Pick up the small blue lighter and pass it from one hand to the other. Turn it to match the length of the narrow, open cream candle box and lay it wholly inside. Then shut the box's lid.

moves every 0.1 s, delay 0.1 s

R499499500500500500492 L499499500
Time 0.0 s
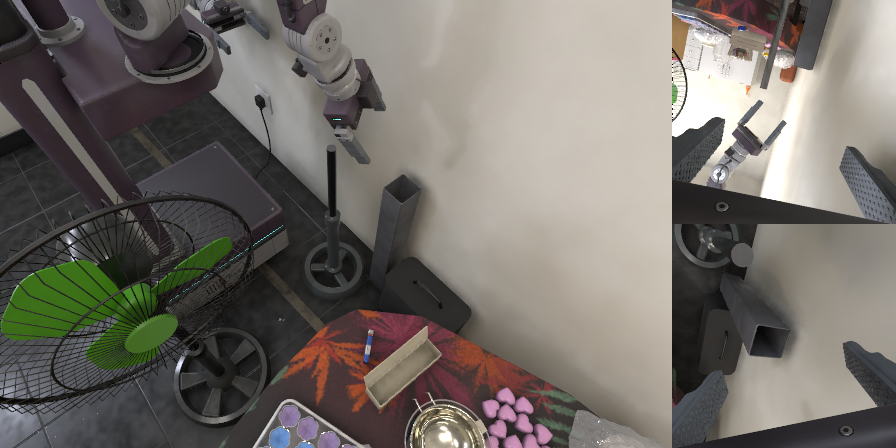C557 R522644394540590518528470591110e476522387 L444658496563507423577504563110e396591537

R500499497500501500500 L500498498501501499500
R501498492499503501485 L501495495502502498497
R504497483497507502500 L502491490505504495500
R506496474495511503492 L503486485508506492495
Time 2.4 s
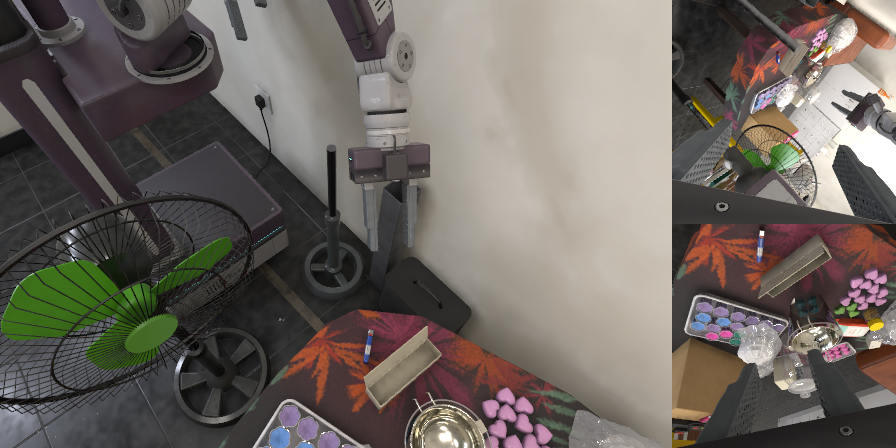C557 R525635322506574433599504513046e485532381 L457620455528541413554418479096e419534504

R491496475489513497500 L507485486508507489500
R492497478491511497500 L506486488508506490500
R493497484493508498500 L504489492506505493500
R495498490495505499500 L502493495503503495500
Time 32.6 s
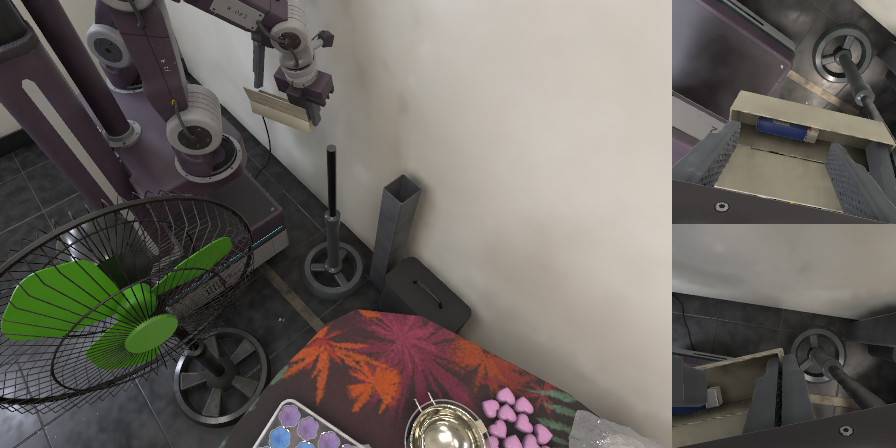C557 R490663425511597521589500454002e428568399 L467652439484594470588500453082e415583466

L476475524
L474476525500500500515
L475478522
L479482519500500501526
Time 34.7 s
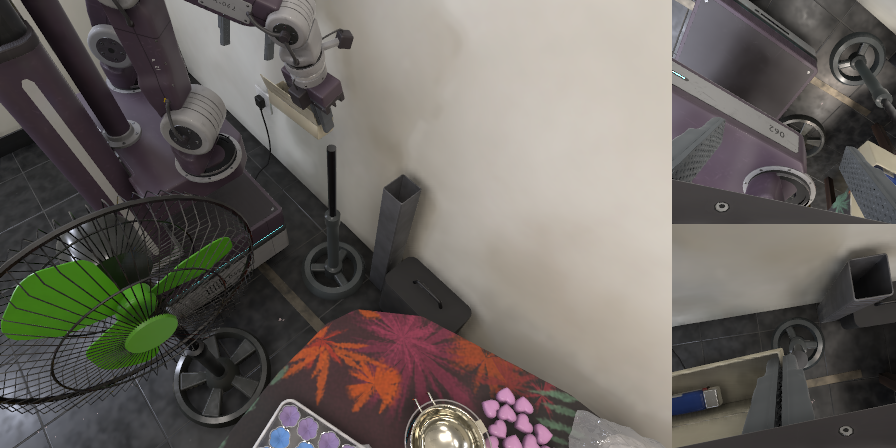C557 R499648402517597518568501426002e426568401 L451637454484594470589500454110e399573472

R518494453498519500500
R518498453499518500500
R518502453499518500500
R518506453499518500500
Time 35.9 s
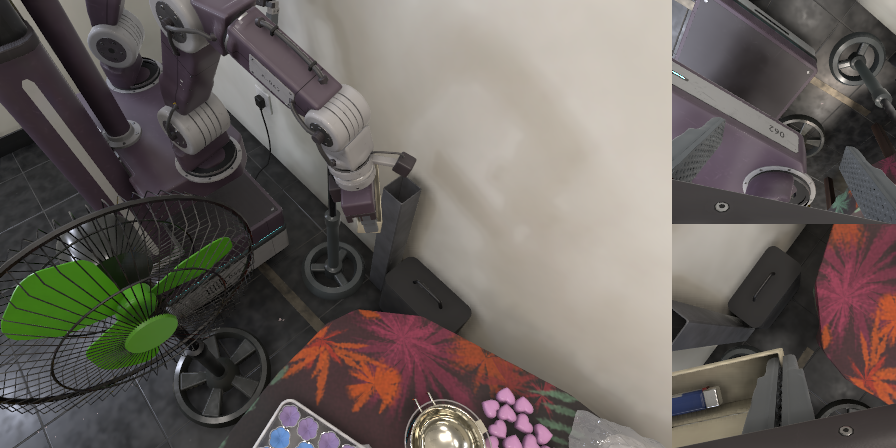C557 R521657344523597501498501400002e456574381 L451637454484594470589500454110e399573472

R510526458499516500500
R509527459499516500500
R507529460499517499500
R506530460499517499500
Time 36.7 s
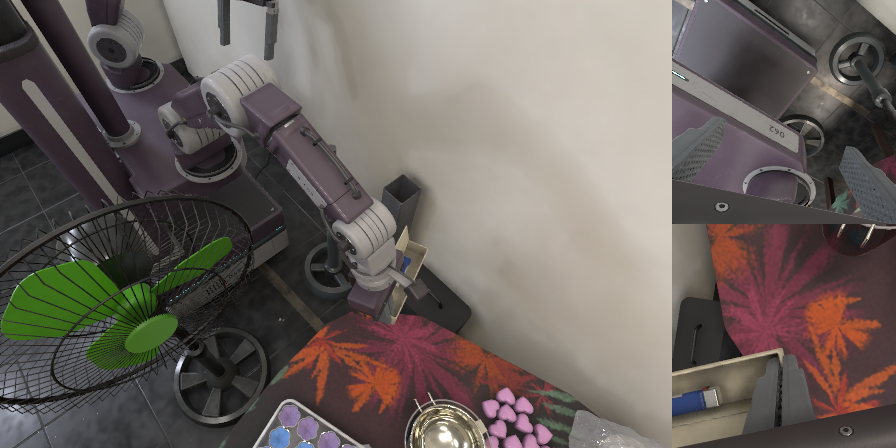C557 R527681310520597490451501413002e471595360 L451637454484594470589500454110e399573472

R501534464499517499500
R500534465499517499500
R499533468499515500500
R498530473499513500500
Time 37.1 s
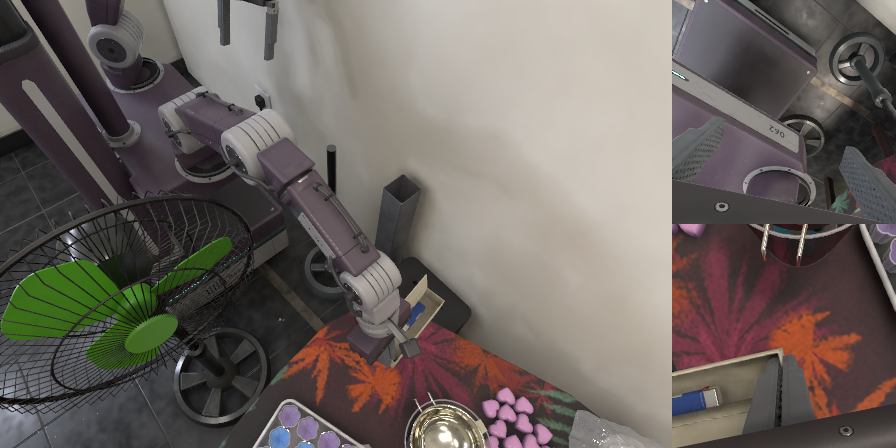C557 R528696295517597485432501427002e475611351 L451637454484594470589500454110e399573472

R498526481499510499500
R499521488499507499500
R500515494
R500511497499501500500
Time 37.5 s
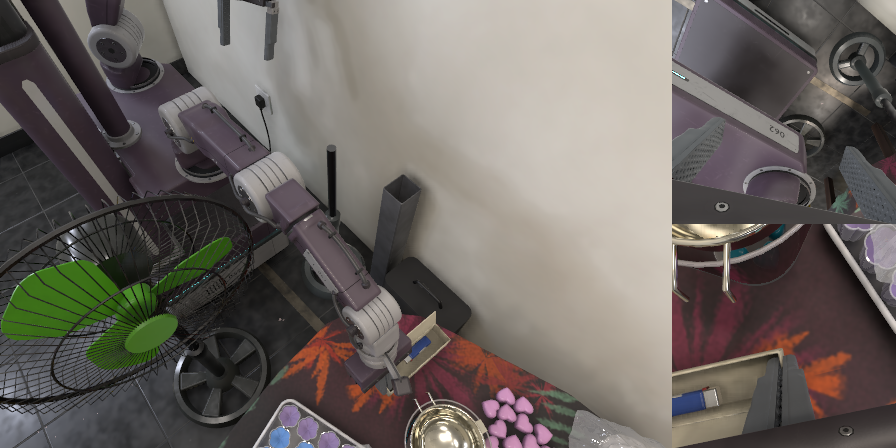C557 R527707286515597482421501438002e477626346 L451637454484594470589500454110e399573472

R501508499
R501506500
R500504500
hold
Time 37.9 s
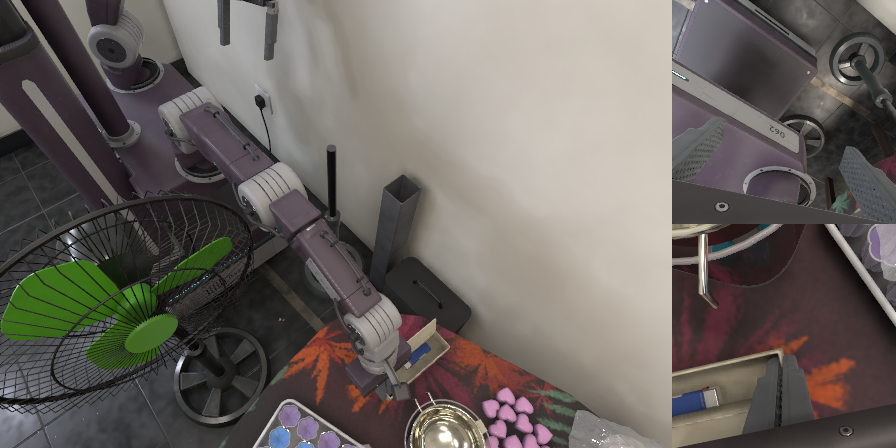C557 R527711285514597481421500439002e478631345 L451637454484594470589500454110e399573472

R500500501
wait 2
R499500501500500500524
R499499500
R499496500
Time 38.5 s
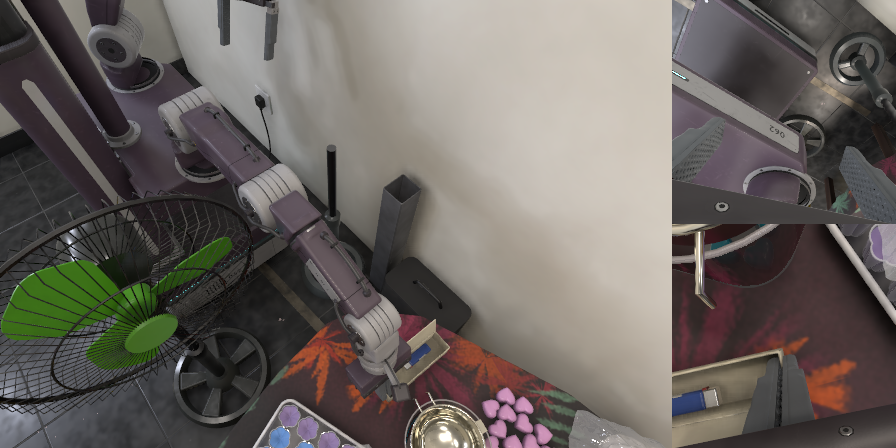C557 R527712285515597481421500439002e478631345 L451637454484594470589500454110e399573472

R499491501
R498483502
R498477503
R497473503
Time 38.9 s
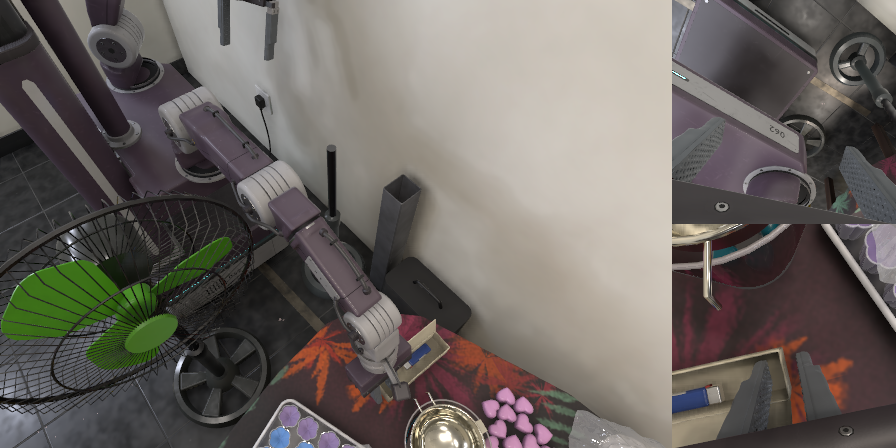C557 R527709285515597481421500439026e477628346 L451637454484594470589500454110e399573472

R497472504
R497471505
R498473507500500499500
R498481512498499498500
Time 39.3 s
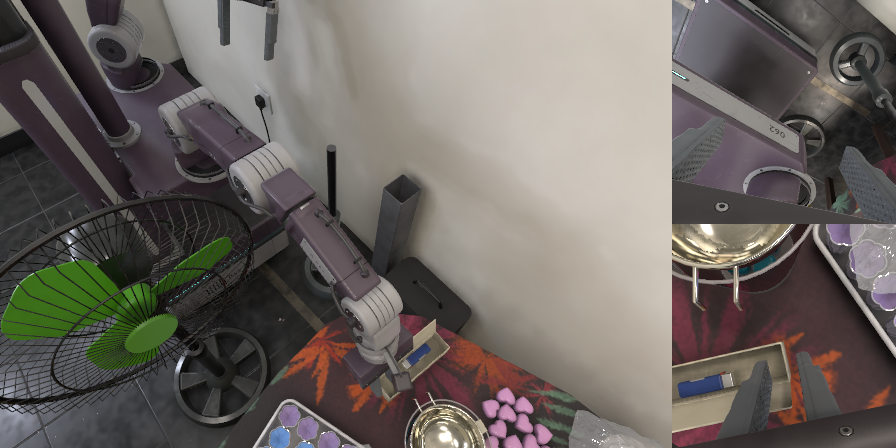C557 R526697286515597481421500439026e476619347 L451637454484594470589500454110e399573472

R498490518496498497500
R497496524494498496500
R497499527493498495500
R497505526493498494500
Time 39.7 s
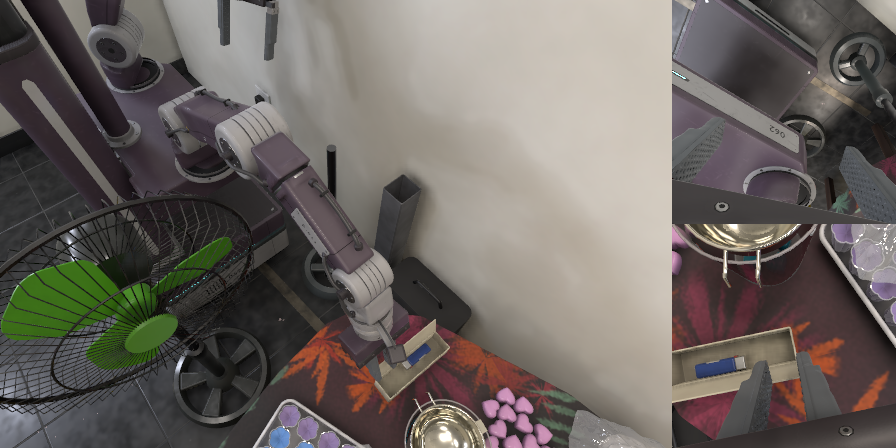C557 R526692293520595476422500437026e473603353 L451637454484594470589500454110e399573472

R499511523493498494500
R501515515494499495500
R502515509496499497500
R502511505497499498500
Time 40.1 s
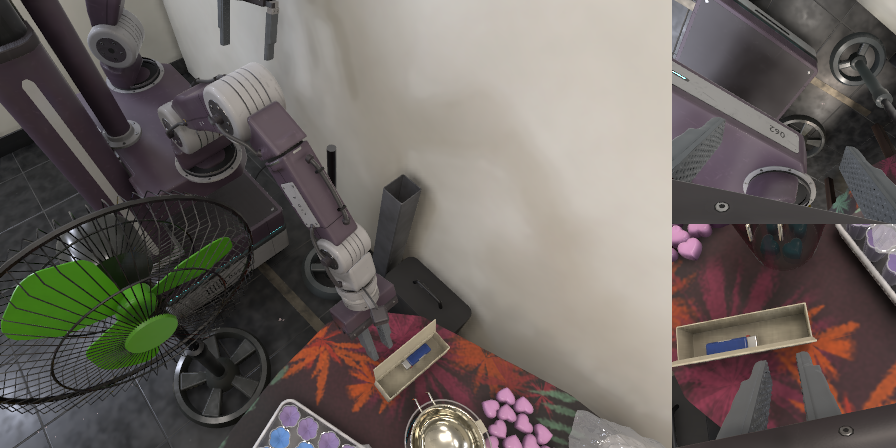C557 R525696302528590467424500436026e471595360 L451637454484594470589500454110e399573472

R501506503498500498500
R501502502
hold
hold
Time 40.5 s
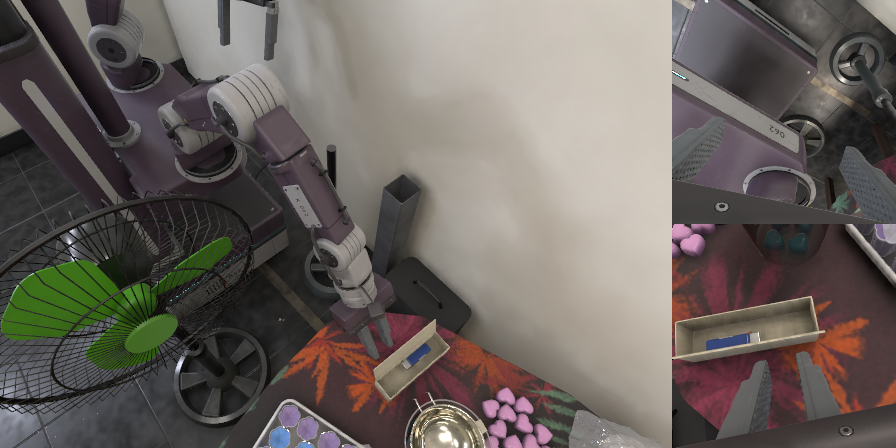C557 R526700303531588464424500435026e472596360 L451637454484594470589500454110e399573472

hold
R500499499
R502500497
R504500494
R506500491
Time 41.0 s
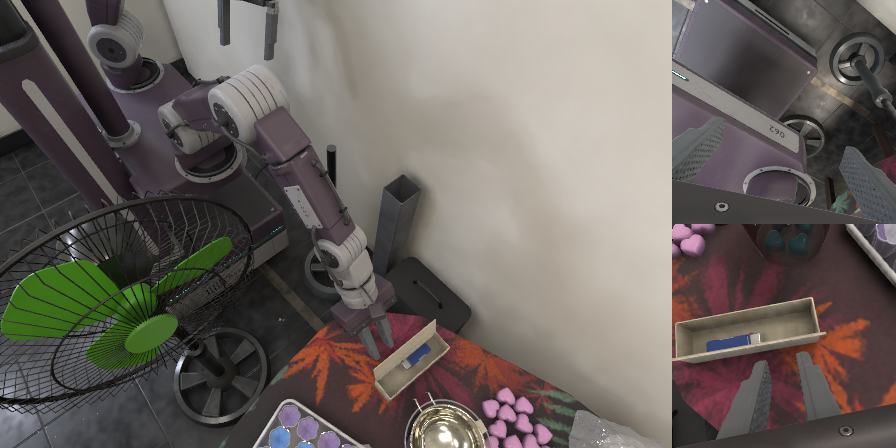C557 R527700302531588464424500435026e473596360 L451637454484594470589500454110e399573472

R508499490
R508499490
R508499489
R508500489
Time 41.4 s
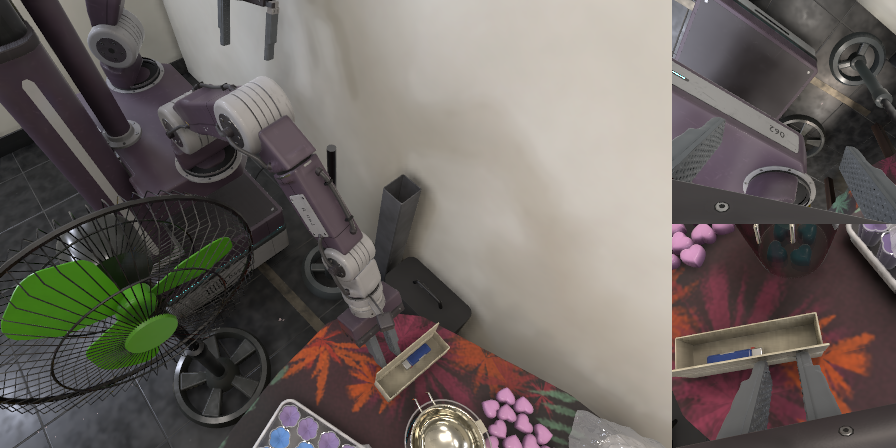C557 R530700298530588464424500435026e474600358 L451637454484594470589500454110e399573472

R508499489
R507499490
R506499492
R504499495
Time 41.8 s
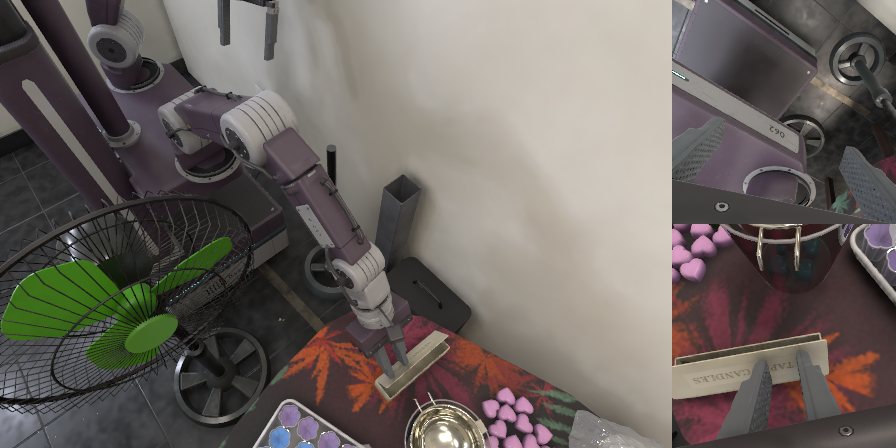C557 R533700294530588464424500435026e476604355 L451637454484594470589500454110e399573472

R501495499
R497490503500500500512
R493481508
R491473511500500500534
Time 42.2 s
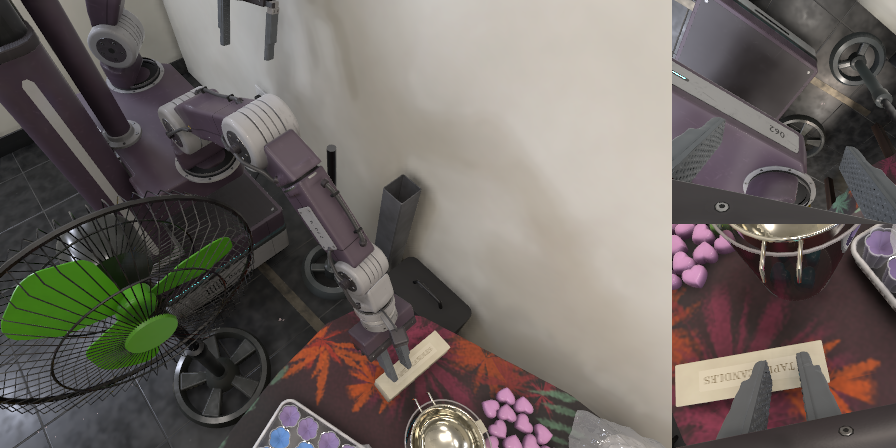C557 R534699293530588464424500435028e475604355 L451637454484594470589500454110e399573472

R489467513
R489466513500500500524
R490470512
R491476511501500500524
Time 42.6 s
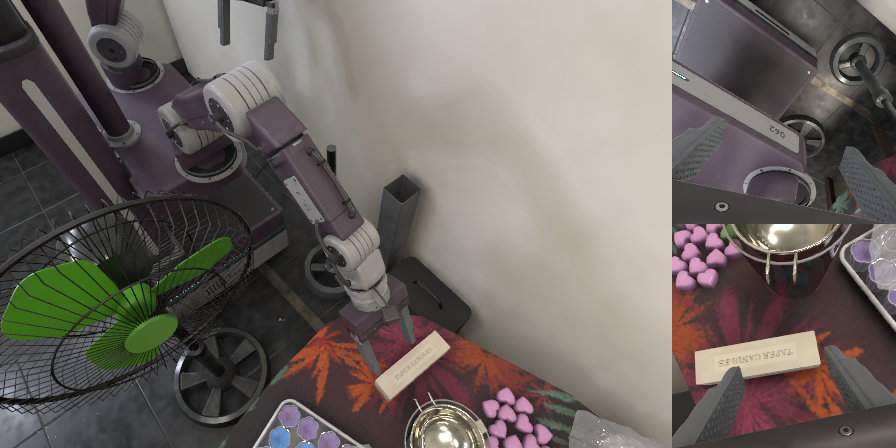C557 R530686298531588464424500435086e470593361 L451637454484594470589500454110e399573472

R494483508
R496489504
R498494502
hold
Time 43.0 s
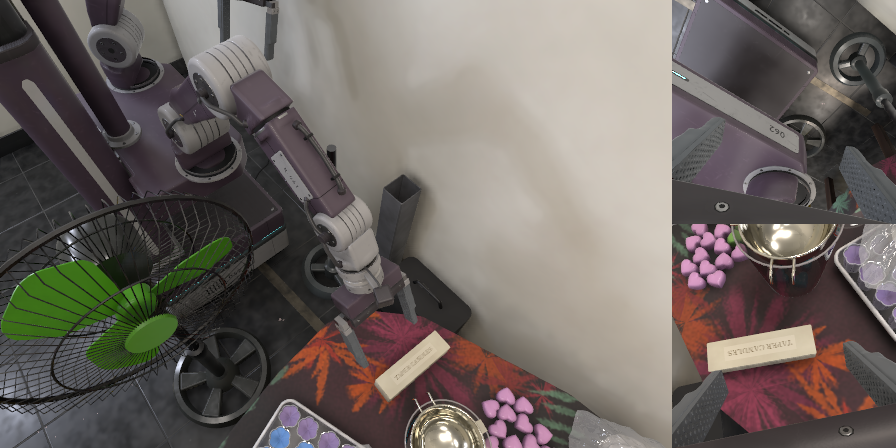C557 R527679301531588465424501435110e467588365 L451637454484594470589500454110e399573472

hold
hold
hold
hold
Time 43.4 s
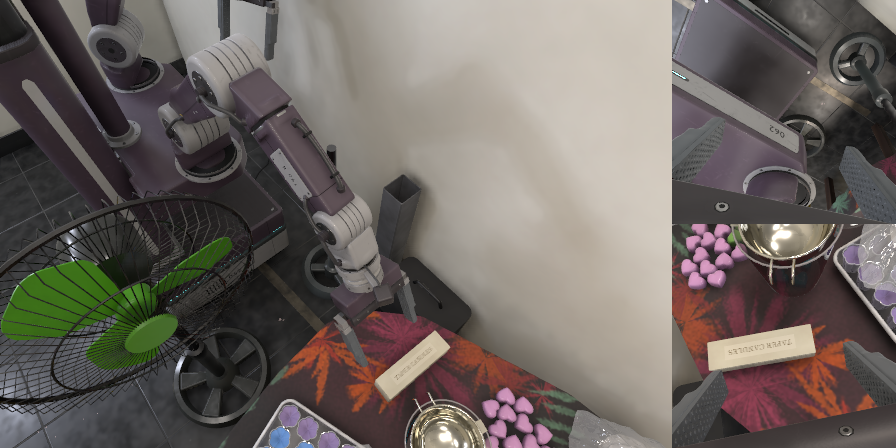C557 R527678301531588465424501435110e466587365 L451637454484594470589500454110e399573472

hold
hold
hold
hold
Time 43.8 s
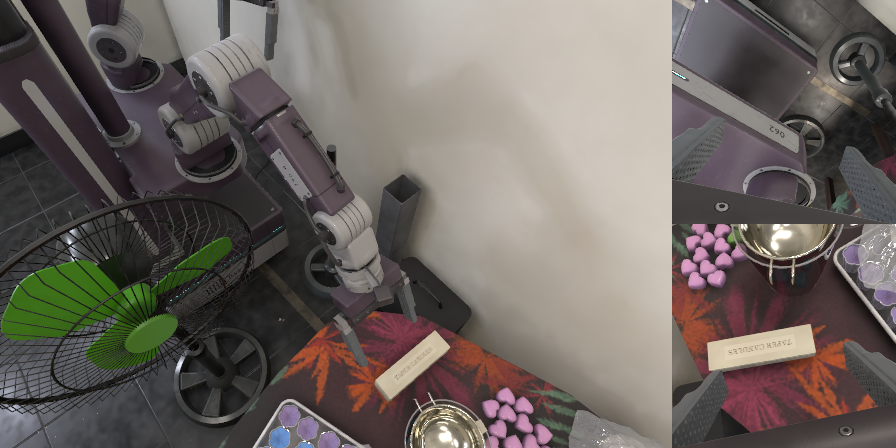C557 R527678301531588465424501435110e467587365 L451637454484594470589500454110e399573472

done
